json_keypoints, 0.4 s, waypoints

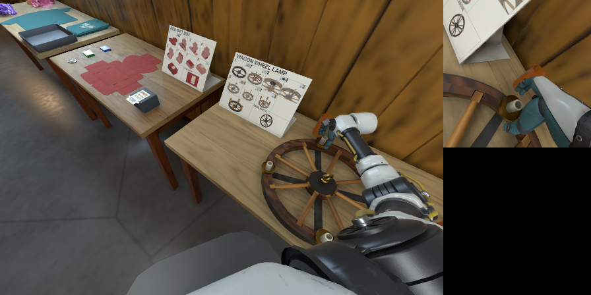R 425 -666 868, -3 2 -100, 89 -45 -3, 73, tips 15 2 124, 23 91 125, 7 91 125, -10 40 65, -22 39 58. Base. Camera 67 -32 1503, 58 -21 -78, -34 -94 0
{"arm": {"points": [428.4, -669.2, 987.5, 383.7, -645.3, 869.2, 466.8, -687.6, 866.0], "thumb": [15.3, 2.4, 124.4], "index": [23.5, 90.9, 125.2], "middle": [6.6, 90.5, 125.3], "ring": [-10.1, 40.3, 65.0], "little": [-21.9, 39.2, 58.3]}, "base": [0.0, 0.0, 0.000]}

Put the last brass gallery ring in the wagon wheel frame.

{"arm": {"points": [421.2, -670.5, 1062.3, 377.1, -646.9, 943.5, 460.6, -689.4, 941.1], "thumb": [15.3, 1.9, 124.4], "index": [23.4, 90.8, 125.2], "middle": [6.5, 90.7, 125.3], "ring": [-10.1, 40.2, 65.1], "little": [-21.7, 39.6, 59.2]}, "base": [-0.1, 0.0, 0.000]}
